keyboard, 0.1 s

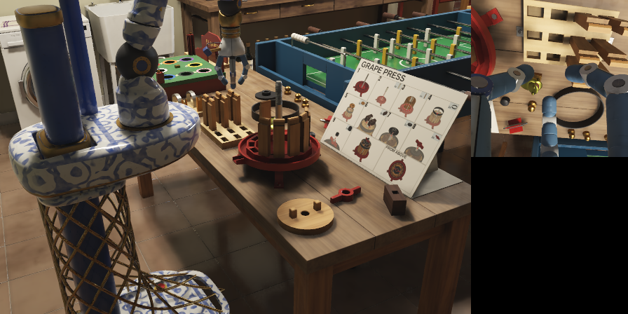R -29 502 1564, 0 100 -1, -3 1 100, 40, tips 0 -28 147, 24 14 146, -24 14 147. Base. Camera 707, -2 45 89, 100 4 0

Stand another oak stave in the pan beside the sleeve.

> d1 f14 w20 e2
